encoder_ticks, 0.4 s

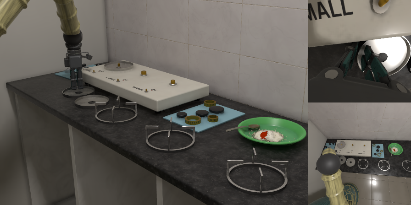R joints 137 6 27 106 -34 -42 76, 701 -34 22, -1 0 -100, -53 -85 0, 21. Torso joints 537. Base. Camera -443 -1576 597, 69 64 -34, 67 -74 -2
3608,2118,2359,3255,1657,1571,2916,21,537,0,0,2048

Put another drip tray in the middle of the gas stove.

3608,2118,2359,3255,1657,1571,2916,0,537,0,0,2048
